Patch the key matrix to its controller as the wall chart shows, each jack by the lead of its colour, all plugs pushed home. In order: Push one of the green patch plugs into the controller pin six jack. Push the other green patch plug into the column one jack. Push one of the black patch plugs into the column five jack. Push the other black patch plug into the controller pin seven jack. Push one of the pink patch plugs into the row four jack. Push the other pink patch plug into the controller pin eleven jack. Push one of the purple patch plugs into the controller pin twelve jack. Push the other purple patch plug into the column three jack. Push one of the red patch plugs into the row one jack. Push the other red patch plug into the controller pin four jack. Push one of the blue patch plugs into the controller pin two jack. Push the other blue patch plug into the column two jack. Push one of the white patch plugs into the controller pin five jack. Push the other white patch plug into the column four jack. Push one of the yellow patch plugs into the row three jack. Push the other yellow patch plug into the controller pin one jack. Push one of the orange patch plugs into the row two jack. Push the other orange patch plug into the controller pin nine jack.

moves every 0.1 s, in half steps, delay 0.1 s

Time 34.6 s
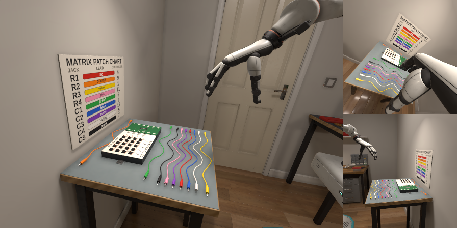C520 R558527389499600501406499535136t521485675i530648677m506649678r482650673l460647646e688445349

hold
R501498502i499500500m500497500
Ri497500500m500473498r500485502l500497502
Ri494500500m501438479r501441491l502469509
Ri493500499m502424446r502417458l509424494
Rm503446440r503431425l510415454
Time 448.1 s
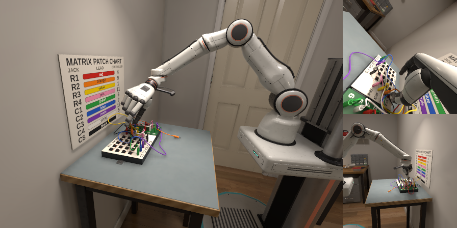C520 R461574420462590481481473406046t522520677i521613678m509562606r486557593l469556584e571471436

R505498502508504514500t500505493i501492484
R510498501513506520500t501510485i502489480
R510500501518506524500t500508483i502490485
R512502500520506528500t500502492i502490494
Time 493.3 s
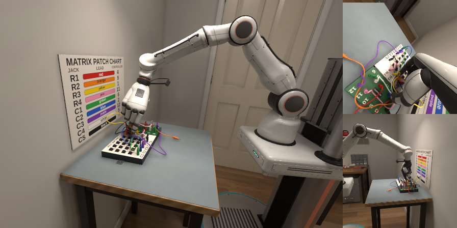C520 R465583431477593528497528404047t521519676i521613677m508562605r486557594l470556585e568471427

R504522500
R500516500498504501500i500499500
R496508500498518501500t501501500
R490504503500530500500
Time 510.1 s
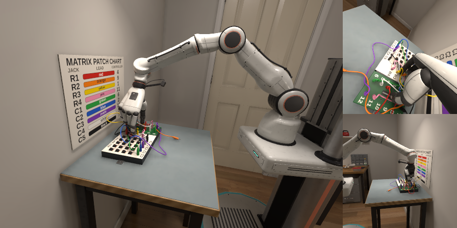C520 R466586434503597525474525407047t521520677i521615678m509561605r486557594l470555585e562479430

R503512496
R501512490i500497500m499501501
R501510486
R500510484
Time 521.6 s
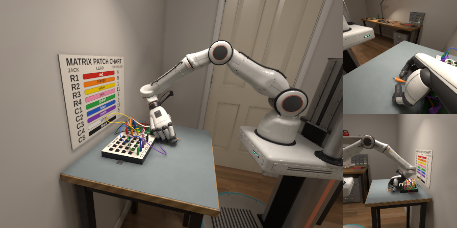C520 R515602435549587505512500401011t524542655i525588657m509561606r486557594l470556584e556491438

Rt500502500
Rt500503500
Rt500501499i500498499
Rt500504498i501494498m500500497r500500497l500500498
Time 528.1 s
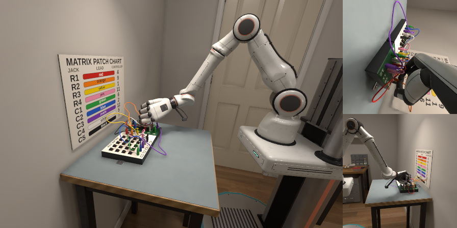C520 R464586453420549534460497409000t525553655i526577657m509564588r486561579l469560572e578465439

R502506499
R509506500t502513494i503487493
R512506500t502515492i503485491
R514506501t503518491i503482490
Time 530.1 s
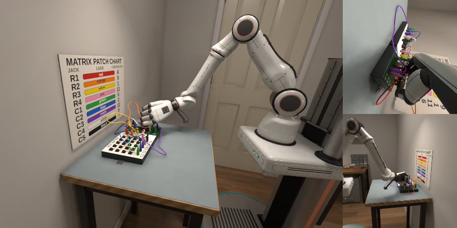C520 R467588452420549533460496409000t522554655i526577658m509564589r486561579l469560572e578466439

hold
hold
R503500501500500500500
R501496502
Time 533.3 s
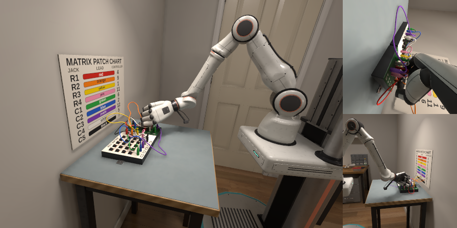C520 R467590452420549533460497408000t520554655i526577659m509564588r486562579l468560572e577466440

R508530498
R508530498
R508528498
R508530498
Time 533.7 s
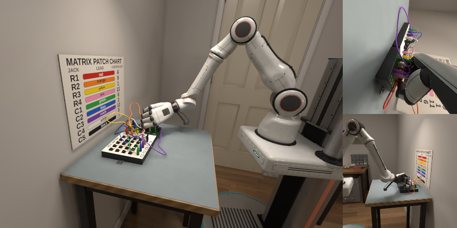C520 R467591452420550533460496408000t519554655i526577659m509564588r486562579l468560572e576468440

hold
hold
R503518498m500500501
R502510499502500499500t509521489i505479485m500500503r500499502l501499502
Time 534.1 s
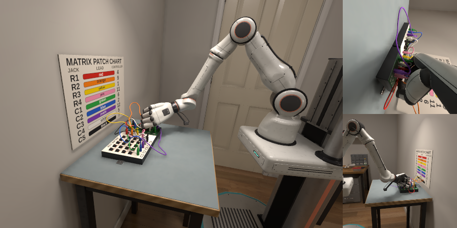C520 R467591452420550532460495408000t519554655i526577659m509564588r486562579l468560572e576467440

R500504500t507508495i502493492m500500506r500495505l502497507
R498500501503500501500t506496499i500506497m500496511r500497512l502495508
R498498501t505493500i499509498m499499509r500498507l501498509
R500494500t503493501i499509500m499500507r500500504
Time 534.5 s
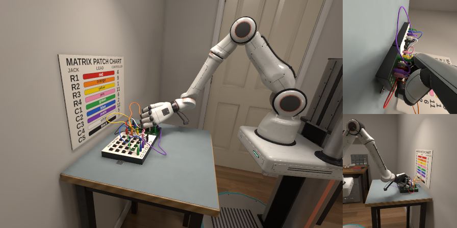C520 R467591452420550533460496408002t524549654i526584656m509561599r486558589l470555582e577467440

R500486500503502498500i499507501m499500507r500500503l500501504
R500478500504502495500t500499500m500501507
R500476500504500495500m500501506r500500503
R501480502m500501501r500500502
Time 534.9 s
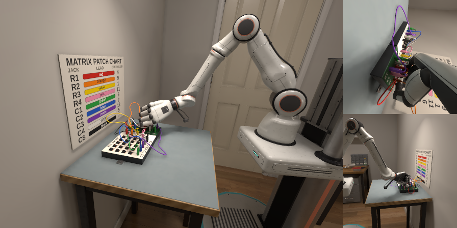C520 R467587452421551534460499408007t525547654i525589657m509562606r486558592l469556584e579464438

R501488502502500499500i500498500
Ri500497500
R502498499
hold
hold
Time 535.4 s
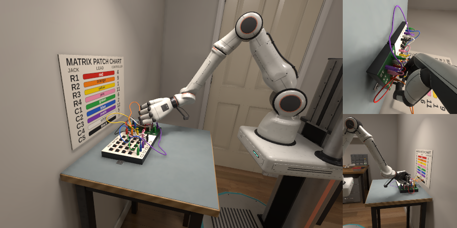C520 R467586452421551534460500408006t525547654i525587657m509562606r486558593l469556584e580463438

hold
Rt500504500i501495500
hold
Ri501494500
Rt500503500i500494500
Rt500503500i500495500
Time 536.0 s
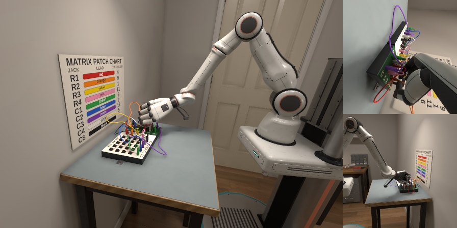C520 R467586452421551534460500408000t525551655i526581657m509562606r486558593l469556584e580464438

Ri500494500
Rt500504500i501494499
Ri500499499
R500500500t500504500
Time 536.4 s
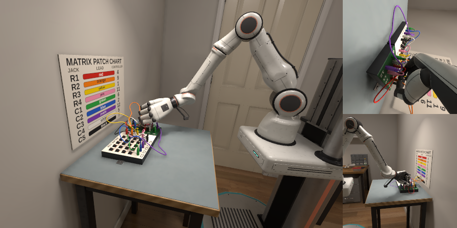C520 R467586452421551534460500408000t525555655i526576658m509562606r486558593l469556584e580463438

R500504500t500503498i501494497m500500498r500500499l501500499
R502506499m500500497r500500498l501500498
R502510499499500498500i501494498m500500497
R504516500t501503498m500500497r500500498l500500498
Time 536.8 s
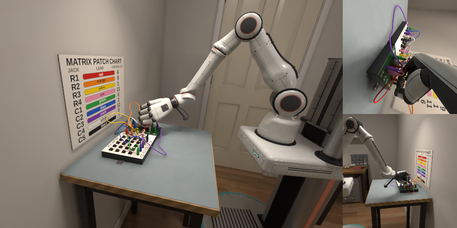C520 R466586452421551534460500408000t524554654i527575657m509562603r486557591l470556583e580464438

R507520501t501505498i501494497r500500498l500500498
R507526501m500500498l500500498
R509530500498500497500
R509534500t501506498i501492497m500500498r500501498l500500498
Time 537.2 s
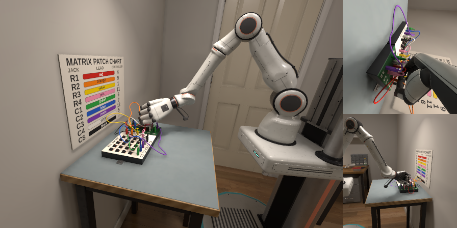C520 R467588452421552534460500408000t520555653i526576658m509562601r486557589l470556581e579464438

R506528499500500496500
R506528499t506507498i502490495m500500498l501501499
hold
Rt507509498i502489494m500500498r500500499l501501499
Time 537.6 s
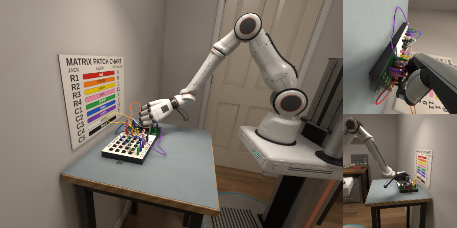C520 R467588452422553534460500408000t518554653i526576658m509562598r486558587l470557579e579465438

hold
Rt508510497i503488493r500500498l500500499
R503522501t508507500i502491497r499500500
R501514502500502500500t503494512i499503506m500500503r500500503l500499502
R499500503t501477520i495528518m500499507r500499506l500499505
R496484505501500502500t501468520i495536518m500500503r500499506l501499506
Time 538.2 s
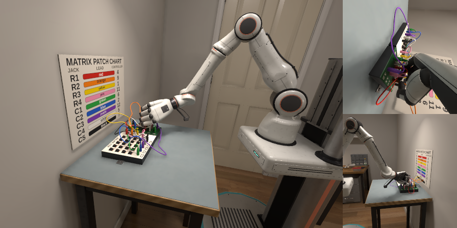C520 R468589452423553534459500409005t520547665i525584667m509562601r486558590l469556581e580464438

R499460503t502473512i496531511m499500503r500500503l501499503
R511452496499500498500i498521504m499500503r500500502l500500502
R521452488496500493500i498518502
R534452483494500485500m500500502
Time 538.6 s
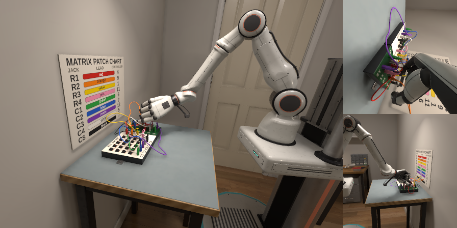C520 R469581452423554534460500408046t521520677i522614678m508562605r486557594l470556584e586459435

R544452480490500478500i499500500
R547452478488500475500i500493499l501500500
R550454479488500470500i501492499
R551452481488500470500
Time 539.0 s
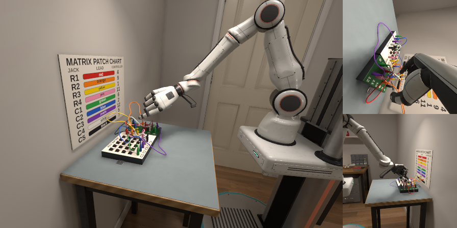C520 R480571446434570528460500408047t522520677i521615678m508562606r486557594l470556585e599451429

R550444483486500471500
R552440487487502473500i500499500
R554432490491502475500
R556426494493500483500
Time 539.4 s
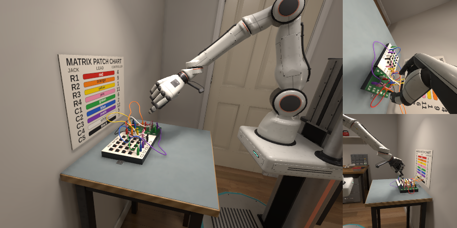C520 R490561443448582523460500408046t522520677i521613678m508562606r486557594l470556585e612447423

R564430499495500487500
R573446500495500487500
R576472501495500487500
R576506501496500489500
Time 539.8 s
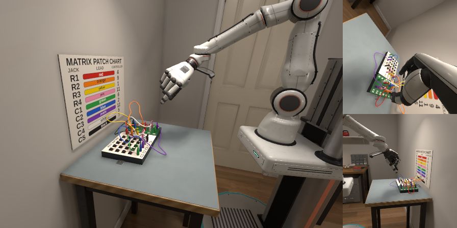C520 R507547442456588519460500408046t522520677i521613678m508562606r486557594l470556585e626445417

R564534501496500489500
R544552501
R523552501
R509536500
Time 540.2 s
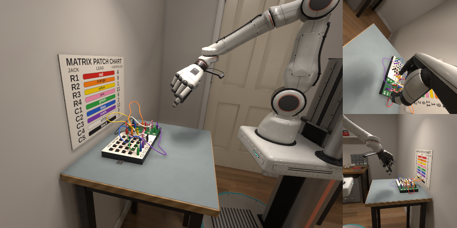C520 R517556442460590517460500408046t522520677i521613678m508562606r486557594l470556585e627445417

R503518501499500498500
hold
hold
hold
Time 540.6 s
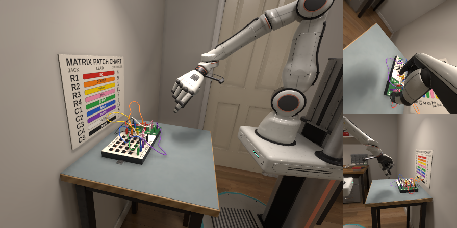C520 R518559442461590517460500408046t522520677i521613678m508562606r486557594l470556585e625445418

hold
hold
hold
hold
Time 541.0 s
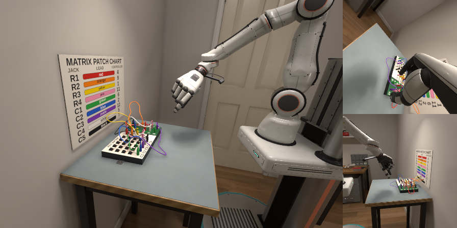C520 R518559442461590517460500408046t522520677i521613678m508562606r486557594l470556585e625445418

hold
hold
hold
hold
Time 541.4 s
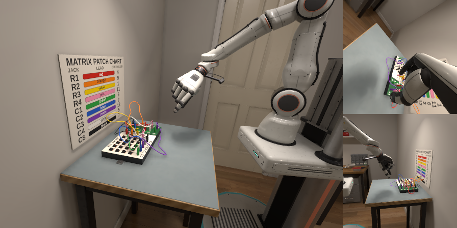C520 R518559442461590517460500408046t522520677i521613678m508562606r486557594l470556585e625445418

done
